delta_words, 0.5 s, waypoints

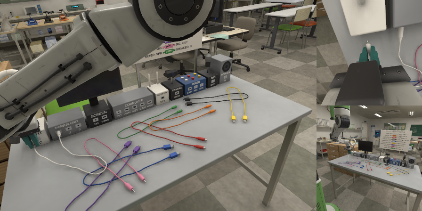R -532 512 595, -10 98 20, 88 0 48, 12. Base. Camera 1371, -4 53 85, 100 7 0

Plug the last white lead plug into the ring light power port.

R left 2 down 10 away 6 tipaway 0 close 12 B500500500
